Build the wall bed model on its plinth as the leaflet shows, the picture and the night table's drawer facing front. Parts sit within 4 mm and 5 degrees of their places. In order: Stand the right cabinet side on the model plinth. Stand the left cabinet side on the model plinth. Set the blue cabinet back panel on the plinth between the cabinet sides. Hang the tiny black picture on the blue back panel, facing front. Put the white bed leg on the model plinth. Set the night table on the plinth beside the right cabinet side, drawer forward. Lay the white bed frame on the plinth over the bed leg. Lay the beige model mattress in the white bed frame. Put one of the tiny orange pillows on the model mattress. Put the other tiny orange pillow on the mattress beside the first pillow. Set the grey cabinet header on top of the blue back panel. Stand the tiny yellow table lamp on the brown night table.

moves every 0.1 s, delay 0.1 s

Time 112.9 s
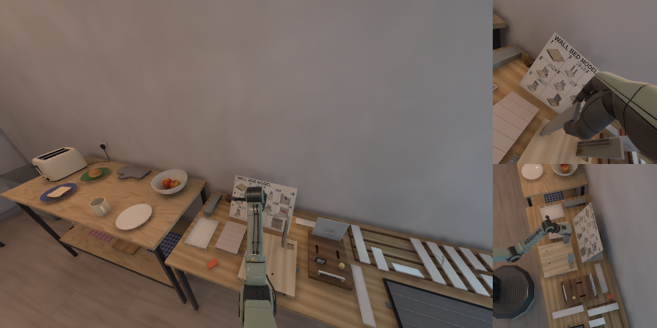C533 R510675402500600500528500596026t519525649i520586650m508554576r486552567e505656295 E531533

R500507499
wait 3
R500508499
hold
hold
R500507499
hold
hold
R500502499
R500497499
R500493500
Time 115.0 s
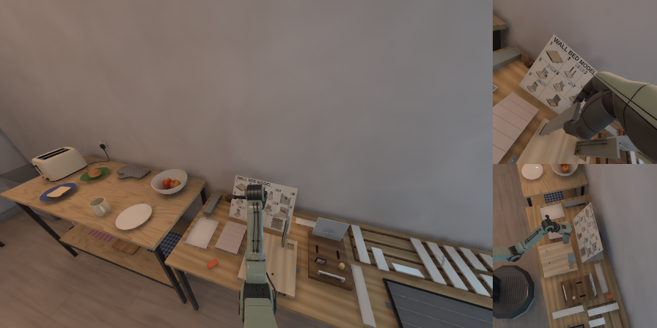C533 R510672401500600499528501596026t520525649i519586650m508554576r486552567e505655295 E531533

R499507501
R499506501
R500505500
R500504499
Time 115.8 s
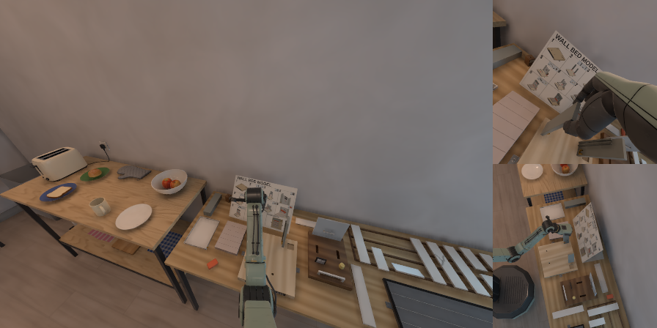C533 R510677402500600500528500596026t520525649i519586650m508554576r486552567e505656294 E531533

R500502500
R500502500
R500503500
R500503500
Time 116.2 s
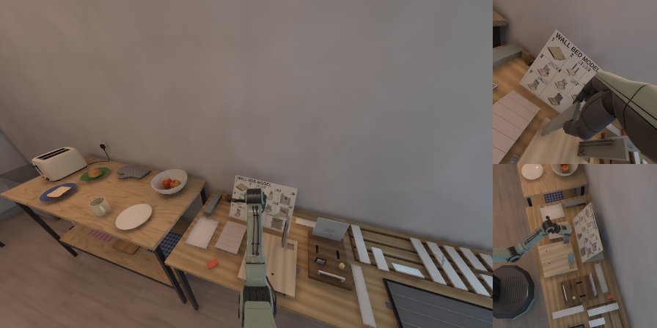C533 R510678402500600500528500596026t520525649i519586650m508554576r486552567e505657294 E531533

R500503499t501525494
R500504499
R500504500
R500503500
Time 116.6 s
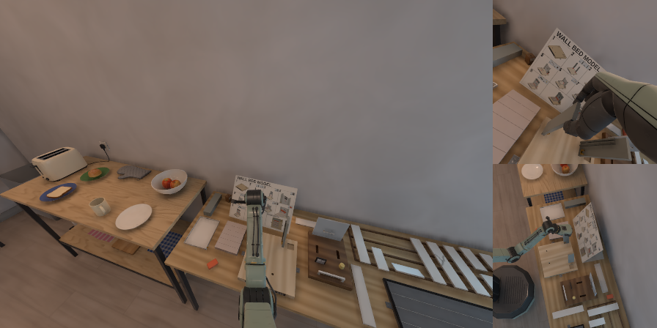C533 R510680402500600500528500596026t520525649i519586650m508554576r486552567e505657293 E531533

R500503500
R500503500
hold
hold
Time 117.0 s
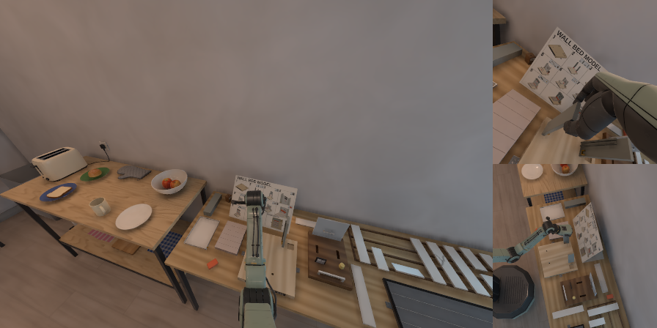C533 R510681402500600500528500596026t520525649i519586650m508554576r486552567e505657293 E531533

R500501500
R500500500t501519496i503482496
Rt500507499i501494499
Rt500499500i500501500
R500500499
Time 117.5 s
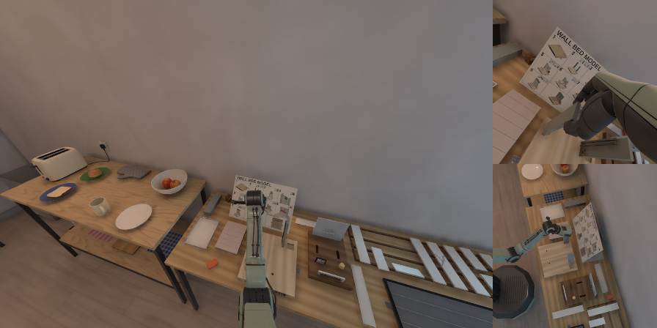C533 R510681402500600500528500596026t520525649i520586650m508554576r486552567e505657293 E531533

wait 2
Rt500498500i500502500
hold
Rt500498500i500502500
Rt500496500i500504500m500499503r500499503
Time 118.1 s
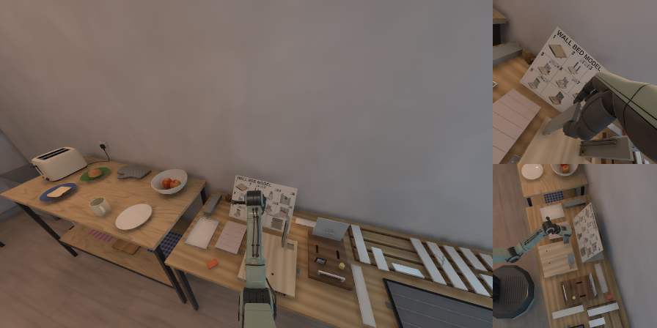C533 R510681402500600499528501596031t519522649i519590650m508554576r486552567e505657293 E531533

Rt500494500i500506500m500499508r500498506
Rt500495500m500498509r500499506
Rm500499508r500499507
Rm500500506r500499506
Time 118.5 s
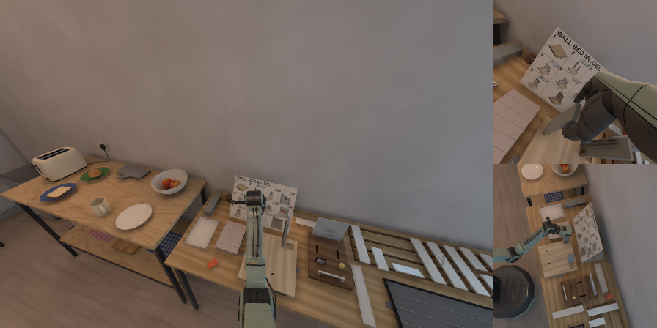C533 R510681402500600499528501596038t519516649i519595650m508552584r486550573e505657293 E531533

R500498500r500498505
R500489500r500499503
R500479500
R500477500m500500501r500500501
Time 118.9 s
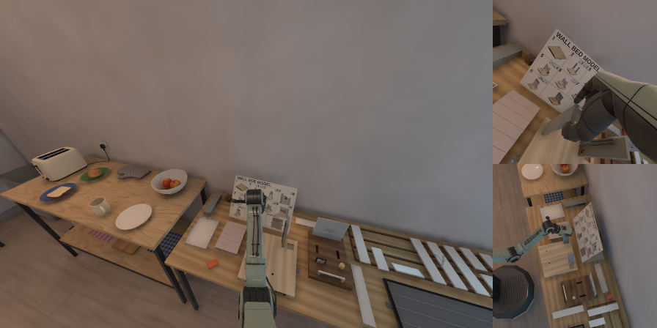C533 R510679402500600500528501596039t520516649i519596650m508552589r486548579e505657293 E531533

R500482500
R501491500
hold
hold
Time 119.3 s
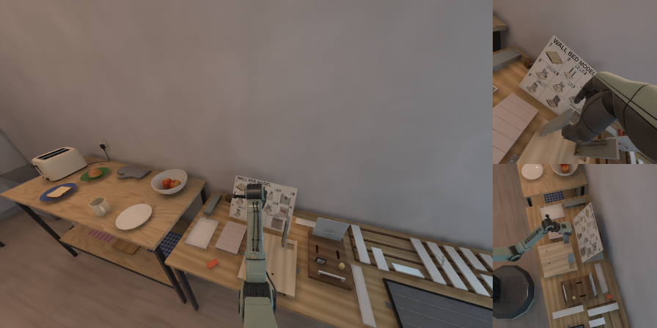C533 R510671402500600500528500596040t520516649i519596650m508552590r486548579e505655296 E531533

hold
hold
Rt500497501i501505501m499500505
Rt500489502i504513502m498506526
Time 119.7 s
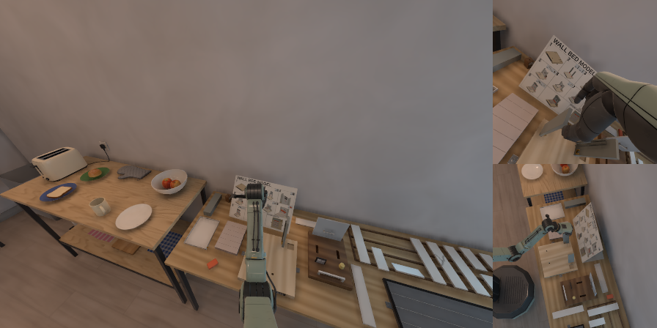C533 R510671402500600499528501596040t520515649i519596650m508552590r486548579e505655296 E531533

Rt500479500i508523500m498532550
Rt500476498i509522498m501561552
Rt500482497i505512498m502564532
Rt500491498i504507499m501539509
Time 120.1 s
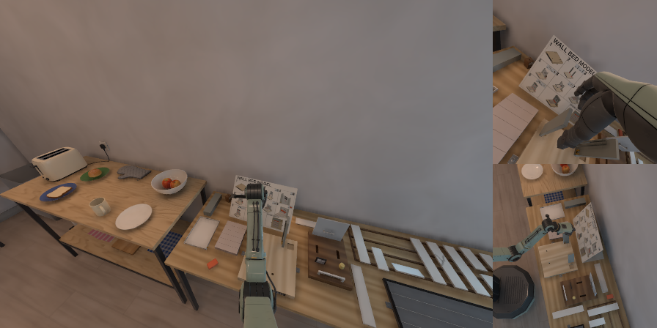C533 R510671402500600499528501596096t519492649i528621650m507595647r486548579e505655296 E531533

Rm501520500
hold
hold
hold
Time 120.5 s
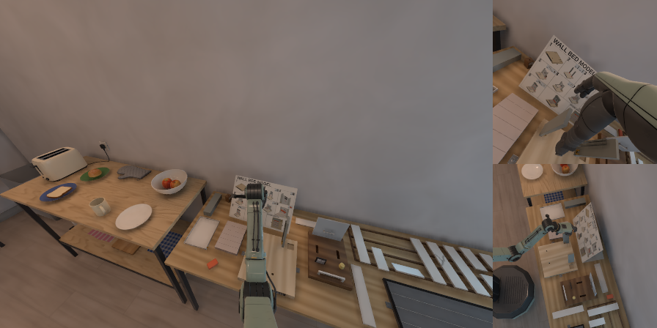C533 R510671402500600499528501596115t519487648i531625649m508625650r486548579e505655296 E531533

hold
hold
hold
hold
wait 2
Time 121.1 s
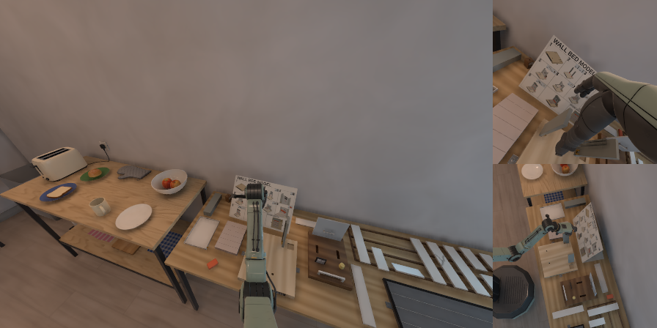C533 R510671402500600499528501596115t519487648i531625649m508626650r486548579e505655296 E531533

hold
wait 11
R514498499t500506501i500496501m500498500
R530495498t500509501i500492501m500494500
R543494498t500511501i500490501m500491501
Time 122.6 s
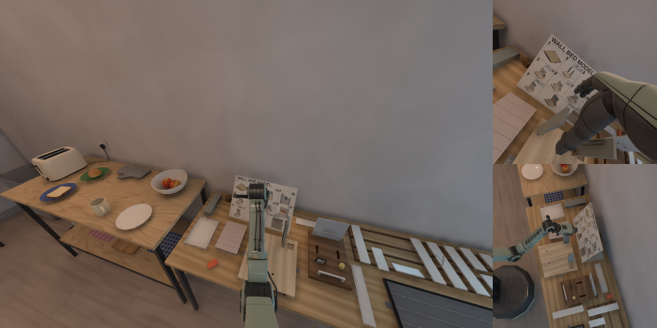C533 R513671402500600499528501596115t519488648i531624649m508626650r486548579e507655296 E531533

R549493497t500511500i500490500m500489500
R551493497501501499500t500511500i500490500m500489500
R550494497t500511500i500490500m500489500
R549497497t500511500i500490500m500489500
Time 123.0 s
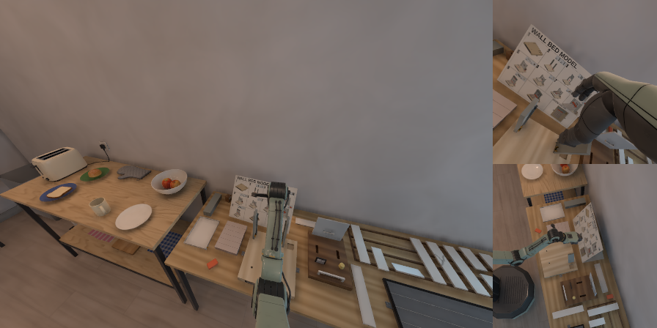C533 R536668401500600500529500596087t520505649i531609650m508611650r486548579e515654297 E531533

R550498497t500511500i500490500m500489500
R551501497501500500500t500510500i500490500m500489500
R550503497t500509500i500490500m500489500
R549505497501501499500t500509500i500489500m500489500
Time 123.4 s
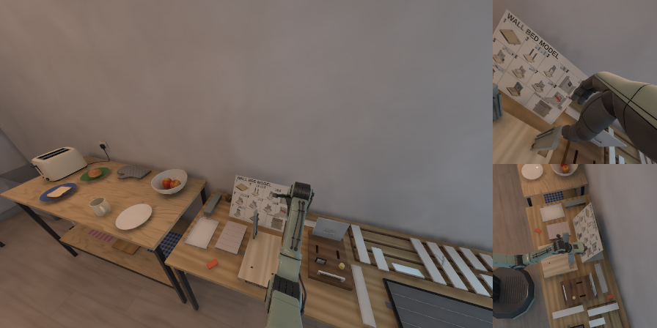C533 R558668399500600501528499596061t520517649i531596650m508598650r486548579e526651297 E531533

R549507497502501499500t500509500i500489500m500489500
R549510497502501499500t500509500i500489500m500489500
R549511498t500509500m500489500
R549512498502501499500t500504500i500493500m500495500
